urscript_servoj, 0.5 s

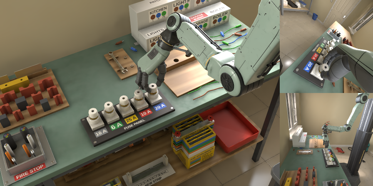R joints 2 11 82 37 -93 -88, 521 112 88, 0 0 -100, 2 100 0, 29, tips 20 32 149, 31 79 150, 9 80 150, -13 48 80. Torso joints 832. Base. Camera -283 536 975, 64 -29 -71, -47 -88 -6
servoj([0.0275, 0.1922, 1.4379, 0.6502, -1.6220, -1.5403])
rq_move(192)
set_thumb([0.020, 0.032, 0.149])
set_index([0.031, 0.079, 0.150])
set_middle([0.009, 0.080, 0.150])
set_ring([-0.013, 0.048, 0.080])
set_torso([0.832])
set_base([0.000, 0.000, 0.0000])

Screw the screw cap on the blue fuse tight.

servoj([0.0208, 0.0801, 1.5791, 0.6039, -1.4304, -1.2259])
rq_move(234)
set_thumb([0.022, 0.057, 0.142])
set_index([0.029, 0.067, 0.147])
set_middle([0.008, 0.069, 0.146])
set_ring([-0.013, 0.048, 0.076])
set_base([0.000, 0.000, 0.0004])
